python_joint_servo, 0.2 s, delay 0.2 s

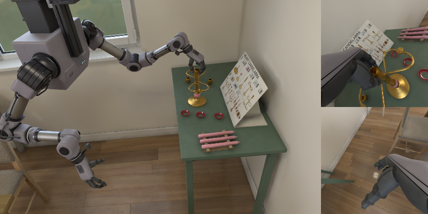R joints -46 12 132 0 -60 100, 242 -297 70, 36 55 -75, 26 -83 -49, 96, tips 15 -12 123, 26 105 124, 5 106 125, -16 106 122, -40 102 103. L joints 31 23 89 31 -83 -12, 612 400 231, 0 1 -100, -98 22 0, 28, tips 15 -24 124, 22 -68 125, 5 -67 125, -12 -42 56, -28 -40 50. Torso joints 520. Base. Camera 785 -926 1033, -25 74 -62, 97 23 -10
right.servo_j([-0.802, 0.207, 2.303, 0.000, -1.048, 1.746])
right.gripper.move(0.096)
right.move_thumb(0.015, -0.012, 0.123)
right.move_index(0.026, 0.105, 0.124)
right.move_middle(0.005, 0.106, 0.125)
right.move_ring(-0.016, 0.106, 0.122)
right.move_little(-0.040, 0.102, 0.103)
left.servo_j([0.535, 0.406, 1.548, 0.533, -1.455, -0.206])
left.gripper.move(0.028)
left.move_thumb(0.015, -0.024, 0.124)
left.move_index(0.022, -0.068, 0.125)
left.move_middle(0.005, -0.067, 0.125)
left.move_ring(-0.012, -0.042, 0.056)
left.move_little(-0.028, -0.040, 0.050)
torso.move(0.520)
base.move(0.000, 0.000, 0.000)

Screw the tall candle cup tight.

right.servo_j([-0.803, 0.208, 2.304, 0.000, -1.049, 1.747])
left.servo_j([0.585, 0.448, 1.461, 0.727, -1.493, -0.471])
left.gripper.move(0.013)
left.move_thumb(0.019, -0.060, 0.110)
left.move_index(0.021, -0.051, 0.119)
left.move_middle(0.005, -0.051, 0.119)
left.move_little(-0.027, -0.040, 0.051)
